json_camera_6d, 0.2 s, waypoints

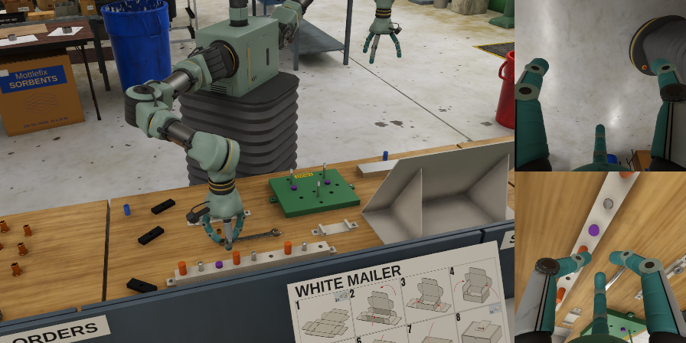R -75 165 1098, 3 85 53, -24 -50 83, 30, tips 0 -23 146, 20 12 146, -20 11 146. L 492 -473 1821, 3 85 52, -52 45 -72, 142, tips 0 82 147, 71 -41 147, -71 -41 147. Base. Camera 788, -3 -86 -52
{"right": {"position": [-0.075, 0.165, 1.098], "rotation": [-0.970, 0.151, -0.191, -0.241, -0.504, 0.829], "gripper": 0.030, "thumb": [0.000, -0.023, 0.146], "index": [0.020, 0.012, 0.146], "middle": [-0.020, 0.011, 0.146]}, "left": {"position": [0.492, -0.473, 1.821], "rotation": [0.851, 0.251, -0.461, -0.524, 0.454, -0.720], "gripper": 0.142, "thumb": [0.000, 0.082, 0.147], "index": [0.071, -0.041, 0.147], "middle": [-0.071, -0.041, 0.147]}, "base": [0.000, 0.000, 0.000]}

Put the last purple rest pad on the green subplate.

{"right": {"position": [-0.091, 0.183, 1.078], "rotation": [-0.974, 0.143, -0.178, -0.226, -0.501, 0.835], "gripper": 0.030, "thumb": [0.000, -0.023, 0.146], "index": [0.020, 0.012, 0.147], "middle": [-0.020, 0.011, 0.146]}, "left": {"position": [0.492, -0.473, 1.821], "rotation": [0.851, 0.250, -0.462, -0.524, 0.454, -0.721], "gripper": 0.142, "thumb": [0.000, 0.082, 0.147], "index": [0.071, -0.041, 0.147], "middle": [-0.071, -0.041, 0.147]}, "base": [0.000, 0.000, 0.000]}
